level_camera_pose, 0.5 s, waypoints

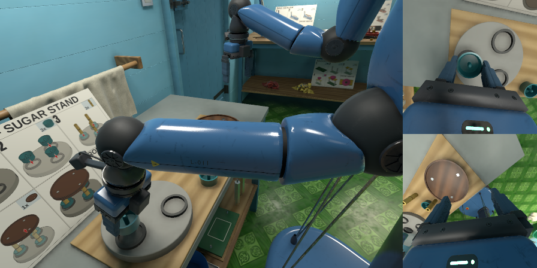R 117 263 823, -2 100 1, 86 2 51, 94. L -190 379 300, -30 94 17, 48 -1 88, 55. Base. Camera 477, -4 53 85, 100 7 0
R529566456498600501586502551094 L452595325470594517548499588055 B500500500

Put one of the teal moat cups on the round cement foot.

L452600324470594516547500588047
